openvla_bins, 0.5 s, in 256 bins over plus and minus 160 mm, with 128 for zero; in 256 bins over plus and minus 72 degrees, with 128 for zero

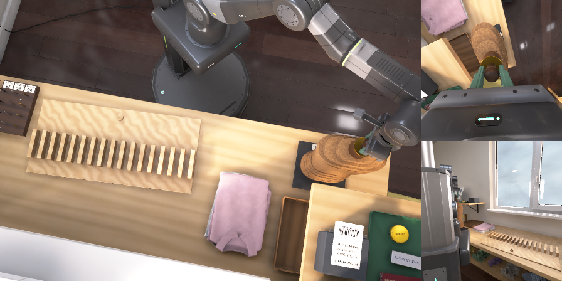R 434 12 1047, 0 21 98, 45 -87 19, 33. Base. Camera 1478, 1 -21 -98

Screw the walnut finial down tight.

128 128 128 128 128 130 116 128 128 128
